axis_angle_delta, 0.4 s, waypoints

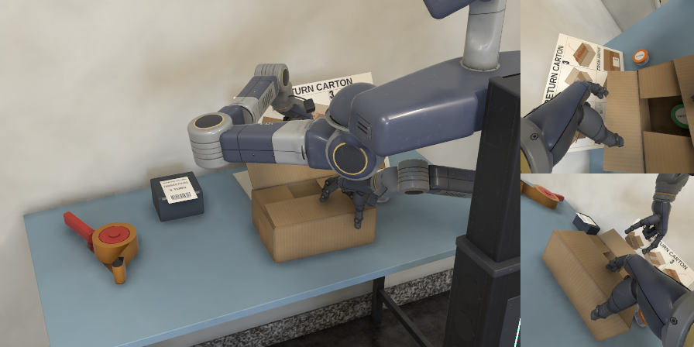R 337 97 106, 32 14 -94, 86 38 34, 93, tips 15 -7 125, 24 101 125, 6 102 125, -10 41 66, -22 39 60. L 542 125 194, 7 14 -99, -41 91 9, 93, tips 15 7 124, 24 -101 125, 7 -101 125, -10 -40 66, -22 -39 59. Base. Camera -915 816 1053, 80 -33 -51, -39 -92 -2

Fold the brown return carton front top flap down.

right position: -0.2 0.1 -0.2; rotation: -0.21 0.96 0.17 0.5; gripper: 9.1; thumb: 0.0 0.0 0.0; middle: -0.1 -0.5 0.1; ring: 0.0 0.0 0.0; little: 0.0 0.0 0.0
left position: 3.1 1.1 -4.8; rotation: 0.26 -0.14 0.96 16.1; gripper: 9.3; thumb: 0.0 0.0 0.0; index: 0.0 0.1 -0.1; middle: 0.0 -0.1 0.0; ring: 0.0 0.1 0.0; little: 0.0 0.0 0.0
